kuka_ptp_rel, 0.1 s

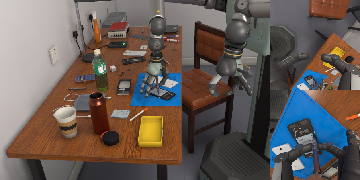R joints 104 26 -115 101 -71 9 153, 522 -135 61, 0 -2 -100, 98 18 -1, 5, tips 0 -13 129, 23 81 144, 0 10 131, -23 81 144. L joints 137 55 -123 125 -77 14 -25, 473 287 217, 18 1 -98, 98 -2 18, 26, tips 0 23 129, 23 -102 129, 0 -21 131, -23 -102 129. Torso joints 631. Base. Camera 1066 996 770, -30 -81 -49, -92 39 -8

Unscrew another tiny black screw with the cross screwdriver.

R: PTP_REL {A1 1.24, A2 -0.36, A3 -1.72, A4 0.49, A5 1.79, A6 0.64, A7 -12.03}
R: GRIP(0.0)
L: GRIP(26.5)
